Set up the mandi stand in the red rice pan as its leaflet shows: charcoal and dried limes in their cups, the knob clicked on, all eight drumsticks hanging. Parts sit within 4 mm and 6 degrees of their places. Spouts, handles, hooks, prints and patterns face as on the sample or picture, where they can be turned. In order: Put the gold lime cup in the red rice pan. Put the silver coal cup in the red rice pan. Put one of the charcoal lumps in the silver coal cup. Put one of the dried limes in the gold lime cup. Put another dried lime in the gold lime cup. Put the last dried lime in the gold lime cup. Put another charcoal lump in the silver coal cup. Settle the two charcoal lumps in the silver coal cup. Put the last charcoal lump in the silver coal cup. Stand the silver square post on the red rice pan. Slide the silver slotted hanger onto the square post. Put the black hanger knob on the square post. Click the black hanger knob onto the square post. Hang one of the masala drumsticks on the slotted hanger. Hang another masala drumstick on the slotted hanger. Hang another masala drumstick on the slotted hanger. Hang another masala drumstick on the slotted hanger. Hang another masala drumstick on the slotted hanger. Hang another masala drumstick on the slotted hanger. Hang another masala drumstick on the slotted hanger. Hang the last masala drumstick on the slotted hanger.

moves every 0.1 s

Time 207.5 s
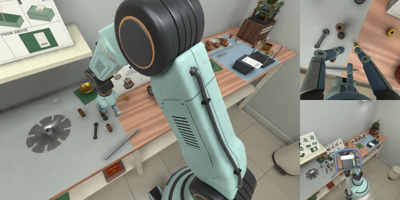C552 R450643351493600507592504538045t500475646i514515656m461522647e504524303 E468552

R481503492502489500500
R484505493502491500500
R488507495501493500500
R492508498501496500500
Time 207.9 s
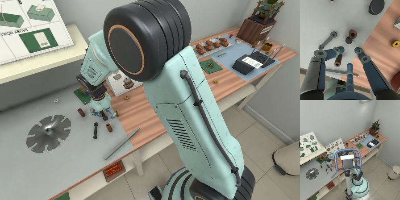C552 R444646348492599508587503550045t500475646i514515656m461522647e500526303 E468552

R496508500501498501500
R499505500500499501500
R500501500
hold
hold
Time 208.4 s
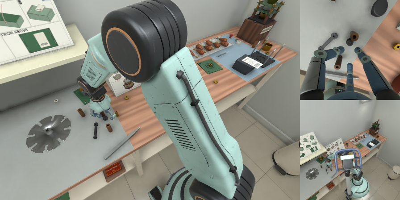C552 R443647348491599508586503551045t500475646i514515656m461522647e499527303 E468552

hold
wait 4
R498506501
R497512503
R497516504
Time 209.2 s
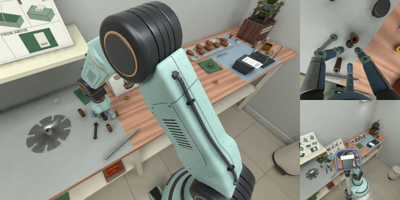C552 R442651349491599508586503551045t500475646i514515656m461522647e498529304 E468552

R498518503
R498518502
R498517501
R499513501
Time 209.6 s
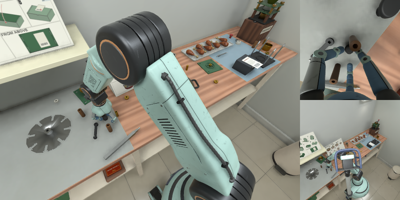C552 R441659350491599508586503551045t500475646i514515656m461522647e494533307 E468552

R499510501
hold
R500501500
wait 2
R500499500
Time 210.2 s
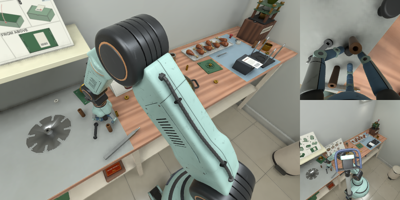C552 R441660351491599509586503551044t500475646i514515656m461522647e493535308 E468552

R500497499
hold
R500499500
hold
hold
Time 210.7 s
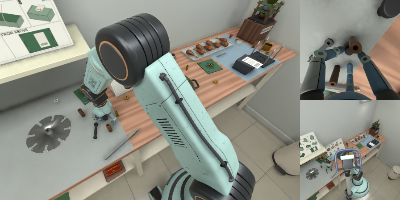C552 R441659350491599508586503551045t500475646i514515656m461522647e494534308 E468552

hold
R500500499
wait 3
Rt500501501
hold
hold
Rt500502501
hold
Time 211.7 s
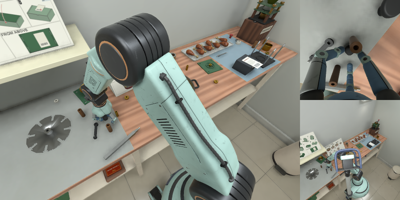C552 R441659350491599508586503551044t500476647i514515656m461522647e494534308 E468552

Rt500502501
Rt500502500
Rt500502500
Rt500502500
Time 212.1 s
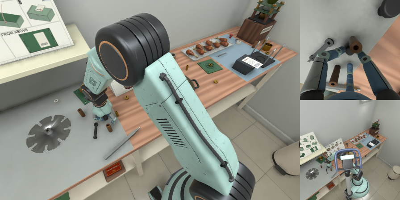C552 R441659350491599508586503551043t500478648i514515656m461522647e494534308 E468552

Rt500502500
Rt500502500
Rt500502500
Rt500503500
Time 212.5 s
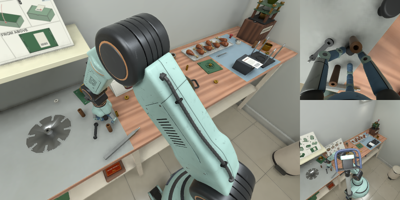C552 R441659350491599508586503551042t500480648i515516656m461522647e494534308 E468552

R500497499
R501494498
R505487499500498500500t500503500
R509479502500495500500
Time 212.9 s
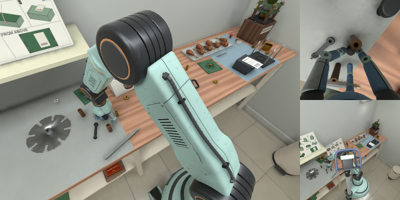C552 R442656350491599508585503552042t500482649i515516656m461522647e495532307 E468552

R515471510500491500500t500503500
R521468517500487500500
R529470523500484499500
R535475525500482499500
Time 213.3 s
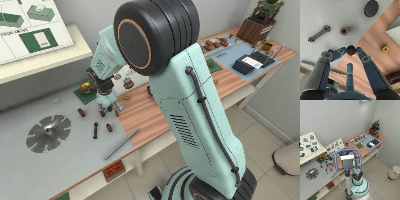C552 R451643356490599507574503567041t500483649i516517656m461522647e505525305 E468552

R542482524500482500500
R547489522500483500500
R550496519500484500500
R550500517500485500500
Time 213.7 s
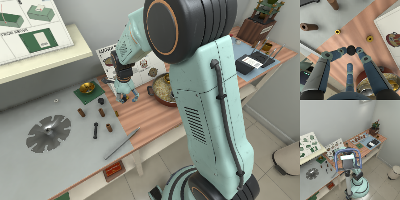C552 R472638366488599504554503584041t500483649i516517656m461522647e516521307 E468552

R550502516500485499500
R550504515500486499500
R550503515500486499500
R551502516500485500500
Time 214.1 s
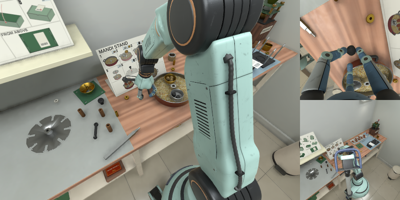C552 R492639371488599502537503593041t500483649i516517656m461522647e524520310 E468552

R550500516500484500500
R551499517501483499500
R550497517501483499500
R550496517500483499500
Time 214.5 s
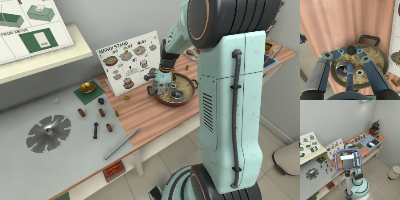C552 R517638379487599498510503599041t500483649i516517656m461522647e533521314 E468552

R546497515500485499500
R544498513500486500500
R538499510500488500500
R534501509500489499500
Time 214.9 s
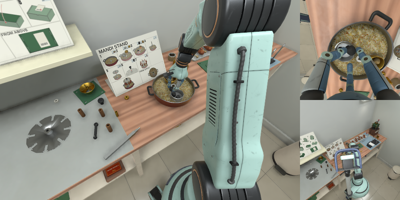C552 R537637385488599496489503599041t500483649i516517656m461522647e540523318 E468552

R527503507500491499500
R520506506501494500500
R512508503501496500500
R506507501500498499500
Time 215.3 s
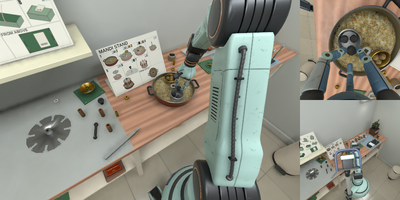C552 R546640387488599495478503598041t500483649i516517656m461522647e544525321 E468552

hold
hold
hold
R500501500
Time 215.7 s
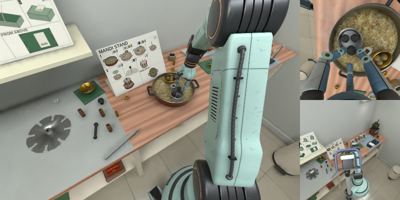C552 R547640387489599494478503597041t500483649i516517656m461522647e544526322 E468552

hold
hold
hold
R499502499500500498500
R499505499500500495500
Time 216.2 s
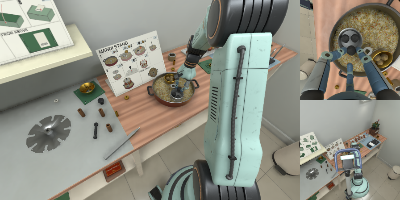C552 R547641387491599494478503598041t500483649i516517656m461522647e543526322 E468552

R498508499500500494500
R498510499500500495500
R499512499
R500514499500500499500
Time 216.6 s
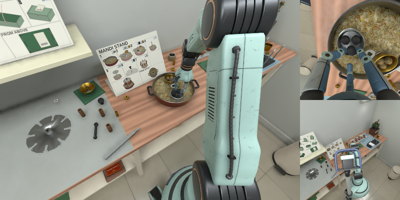C552 R546645387497600494478505597041t500483649i516517656m461522647e541527324 E468552

R501513499
R500511500
R500505500
R500501500
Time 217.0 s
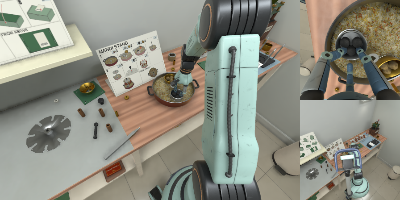C552 R546650386498600494478505597041t500483649i516517656m461522647e541529326 E468552

hold
hold
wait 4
Rt500498500i499500500
Ri499500500
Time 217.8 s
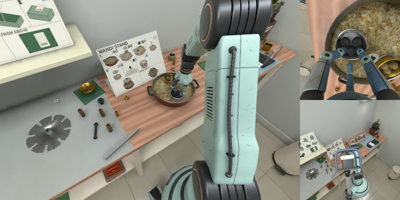C552 R546650386498600494478505597042t500482649i516518657m461522647e541529326 E468552

Rt500498500i500499500
Rt500498500i500499500
Rt500498500
Rt500498500
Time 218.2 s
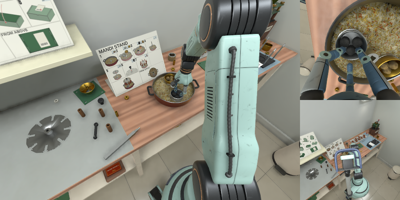C552 R546650386498600494478505597044t500479649i516517657m461522647e541529326 E468552

Rt500498500
Rt500498500
Rt500498500
hold
Rt500498499
hold
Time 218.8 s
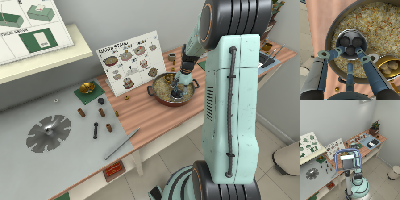C552 R546650386498600494478505597046t500476649i516517657m461522647e541529326 E468552

Rt500498499
Rt500499499
Rt500500499
R500498501t500502499
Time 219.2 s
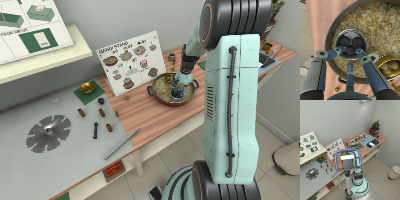C552 R546650386498600494478505597046t500475648i516517657m461522647e541529326 E468552

R500496501t500502499
R499493500
R500489500
R500483500
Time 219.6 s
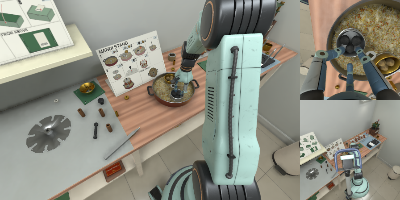C552 R546646387498600495478505597045t500477647i516517657m461522647e541528324 E468552

R500480500
R500484501
R500489501
R501496501
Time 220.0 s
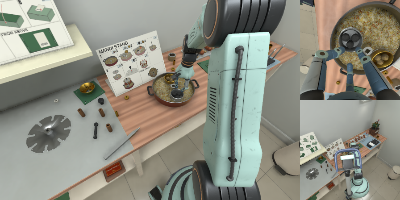C552 R546639387498600495478505598045t500477647i516517657m461522647e541525321 E468552

R501501501
hold
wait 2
Rt500497501i503502500m498501500
Rt500483505i517508501m491506502
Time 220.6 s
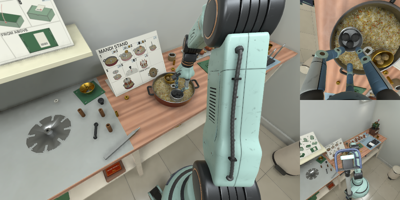C552 R546640387498600494478505598046t500477647i516517657m461522647e541525321 E468552

Rt500463505i537516497m479512502
Rt500453500i546520492m473516500
Rt500458495i540518489m477513498
hold
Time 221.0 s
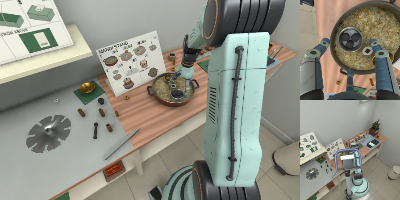C552 R546640387498600494478505598117t500435651i553533654m438536649e541525321 E468552

hold
Ri505502498
hold
hold
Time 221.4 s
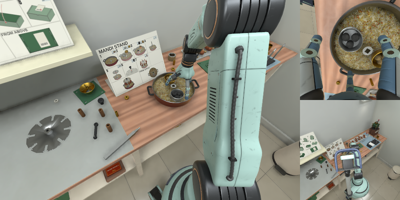C552 R546640387498600494478505598142t500418647i571541647m429541647e541525321 E468552

R497501497500503500500t500513500i490494500m510494500
R494501494500506499500t500513500
R490501490499509499500t500511499i491495499m509495499
R486502487499513499500t500506499i491495499m508496499
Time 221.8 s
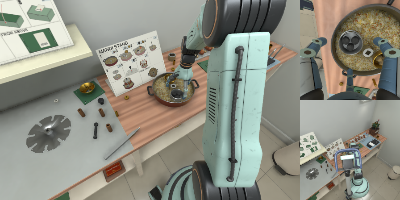C552 R544640385498600494487506599124t500431647i561535647m440535647e540524320 E468552

R483502485498516499500t500505500i490494500m509495500
R481502483498517498500t500505500i490494500m510494500
R480501482498518498500t500506500i489494500m510494500
R480501482498519499500t500507500i490494500m510494500
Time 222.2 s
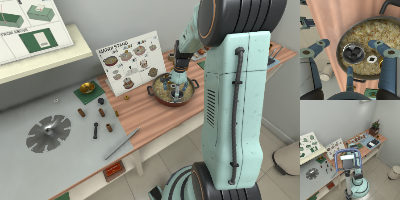C552 R536641377499600492513508599102t500437647i549528647m451529647e536522316 E468552

R481501483498518499500t500508500i490494500m510494500
R480501483497518498500t500508500i490494500m510494500
R481501483497518498500t500509500i490494500m510494500
R481501483498518499500t500509500i490494500m510494500
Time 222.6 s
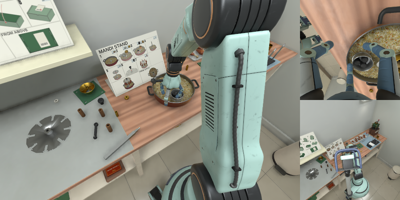C552 R527642370499599489540510591077t500447647i537522647m462522647e533520313 E468552

R481501483498518499500t500509500i490494500m511494500
R481502482498518499500t500512500i496497500m506497500
R481503482498518499500t500512500i496497500m505497500
R480502483498519498500t500512500i497498500m503498500
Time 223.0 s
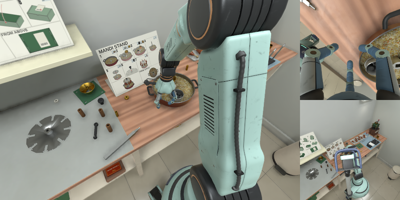C552 R518643362497599487564512576055t500461647i529517647m471517647e530519310 E468552

R481502483498518498500t500501499i496498499m504498499
R481503482498518499500t500505498i490495497m510494497
R481504482498518499500t500502499i498499499m503498499
R481503483498518499500t500508499i494496498m507496498
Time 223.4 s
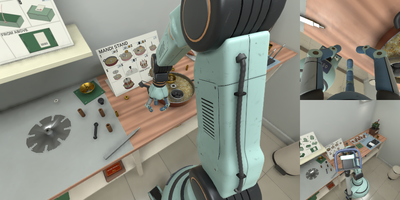C552 R509644354496599486583511555040t500467645i522513645m478512645e527518307 E468552

R481504482498518498500t500501501i504502501m496503501
R481504481498519498500t500499501i501501501m498501501
R481504481498519499500t500499501i504503502m495503502
R480504482498518499500t500501501
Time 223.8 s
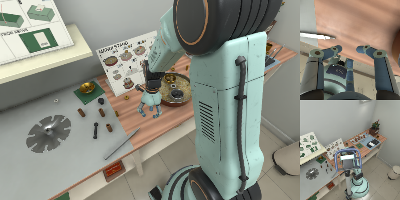C552 R501646346494599484595510529042t500469646i524514646m476514646e525517305 E468552

R481505482498518499500
R481505482498518499500
R482504482498518498500
R482503482498518498500
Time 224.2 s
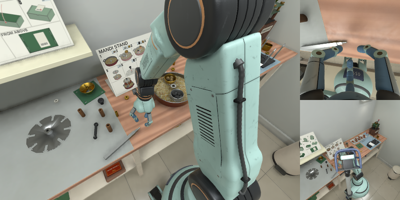C552 R492648338492598483600508501043t500470647i525515647m475515647e521517303 E468552

R482503483498518499500
R482503483498519499500
R483502483498518499500
R483502483498518499500
